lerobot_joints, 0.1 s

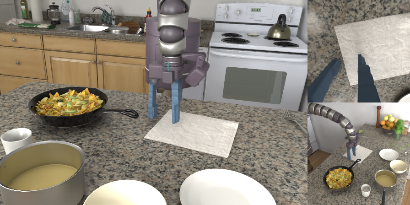R joints -40 28 21 5 0 25 8, 693 138 941, 0 7 -100, 17 98 7, 63. Torso joints 358. Camera 1511 263 1349, -89 -21 -39, -24 97 3
{"j1.pos": -40.0, "j2.pos": 27.9, "j3.pos": 21.1, "j4.pos": 5.2, "j5.pos": 0.0, "j6.pos": 24.6, "j7.pos": 7.7, "grip.pos": 54, "t1.pos": 357.8}

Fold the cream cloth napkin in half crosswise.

{"j1.pos": -39.6, "j2.pos": 28.2, "j3.pos": 20.9, "j4.pos": 5.4, "j5.pos": 0.9, "j6.pos": 24.0, "j7.pos": 7.4, "grip.pos": 54, "t1.pos": 357.9}
